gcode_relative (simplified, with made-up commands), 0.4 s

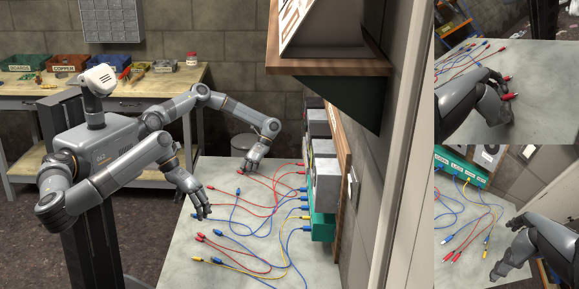R 503 -49 201, 0 0 -100, 100 0 0, 96, tips 17 -13 122, 29 106 123, 6 107 125, -18 107 121. L 358 540 -1, -21 3 -98, -2 100 4, 9, tips 17 -28 108, 26 -64 109, 6 -43 75, -13 -41 67. Base. Camera 1256 -959 1002, -52 73 -45, 82 57 -3

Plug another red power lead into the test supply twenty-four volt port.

T2 G91 G1 X0.5 Y-2.2 Z-1.8 A0.1 B-0.1 C-3.0 S9.3
